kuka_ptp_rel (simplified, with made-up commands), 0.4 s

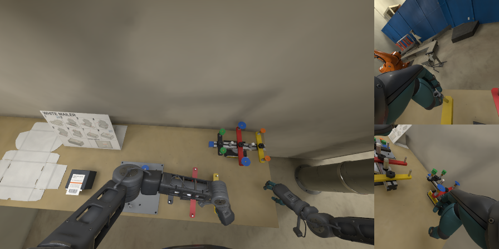R joints -42 102 -49 119 -78 -39 147, 156 -427 1053, 1 0 -100, 93 38 1, 38, tips 15 20 124, 24 73 126, 6 74 125, -10 40 66. L joints 39 -2 -106 88 71 -59 -63, 80 -161 1027, 0 0 -100, 89 45 0, 10, tips 15 -34 124, 24 -58 125, 6 -59 125, -10 -41 60. Torso joints 696. Base. Camera 219 -3 1836, 40 -2 -92, -5 -100 0

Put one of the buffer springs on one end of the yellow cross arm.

R: PTP_REL {A1 0.02, A2 0.22, A3 -0.08, A4 0.16, A5 0.05, A6 -0.12, A7 0.05}
R: GRIP(37.9)
L: PTP_REL {A1 -7.56, A2 0.35, A3 4.39, A4 -6.53, A5 -4.30, A6 -1.78, A7 -6.99}
L: GRIP(0.0)
SET_torso({t1 -0.9})
